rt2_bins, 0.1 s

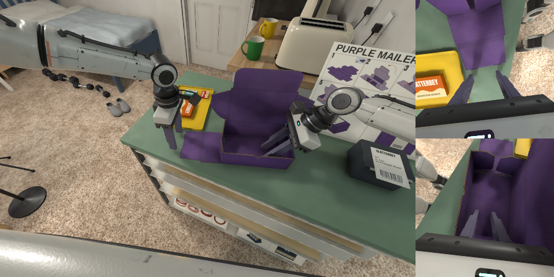R 486 -149 19, -1 45 -89, 100 2 0, 35. L 498 172 26, 0 1 -100, -100 3 0, 65. Base. Head 8 52. Camera 141 10 498, 61 8 -79, 13 -99 0

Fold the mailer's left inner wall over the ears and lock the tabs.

0 128 128 128 128 128 128 184 127 129 125 128 128 128 126 128 128 128 128 128
